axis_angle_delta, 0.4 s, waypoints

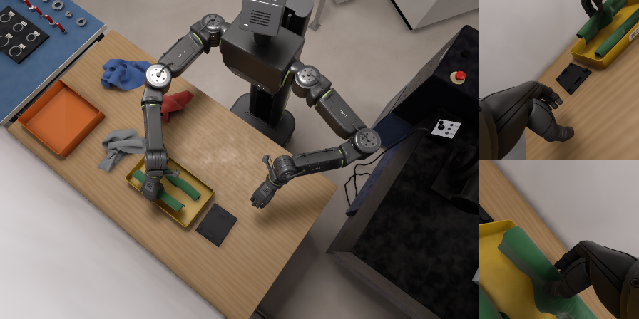R 715 -54 916, 0 0 -100, 99 13 0, 23, tips 16 13 106, 18 50 107, 2 47 108, -11 45 102, -23 40 92. L 501 287 941, 0 0 -100, -98 18 0, 44, tips 13 -11 104, 18 -68 105, 3 -68 105, -11 -68 102, -23 -70 92. Base. Camera 707 332 2095, -24 -16 -96, -55 84 0

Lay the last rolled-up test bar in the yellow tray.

right position: 0.6 1.4 -3.6; rotation: -0.66 0.75 0.01 0.1; gripper: 0.9; thumb: 0.3 5.3 -2.4; index: -0.3 -3.1 -1.5; middle: 0.3 -1.8 -1.0; ring: 0.1 -0.4 -0.2; little: 0.0 0.0 0.0
left position: 0.0 0.0 0.0; thumb: -0.1 0.0 0.0; index: 0.0 0.0 0.0; ring: 0.0 0.0 0.0
base: 0.0 0.0 0.0
